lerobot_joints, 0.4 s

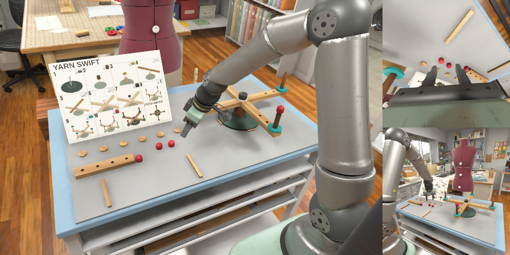R joints 1 20 13 118 16 25 -45, 528 130 134, 27 24 -93, -67 74 0, 46. Torso joints 506. Base. Camera -119 446 714, 70 -36 -62, -42 -91 5
{"j1.pos": 0.8, "j2.pos": 20.0, "j3.pos": 12.8, "j4.pos": 117.9, "j5.pos": 15.6, "j6.pos": 25.1, "j7.pos": -44.7, "grip.pos": 42, "t1.pos": 505.7, "forward.pos": 0.0, "left.pos": 0.0, "turn_left.pos": 0.0}

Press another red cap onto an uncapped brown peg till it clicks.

{"j1.pos": -0.2, "j2.pos": 30.0, "j3.pos": 20.0, "j4.pos": 108.5, "j5.pos": 12.3, "j6.pos": 27.9, "j7.pos": -56.6, "grip.pos": 42, "t1.pos": 505.7, "forward.pos": 0.0, "left.pos": 0.0, "turn_left.pos": 0.0}
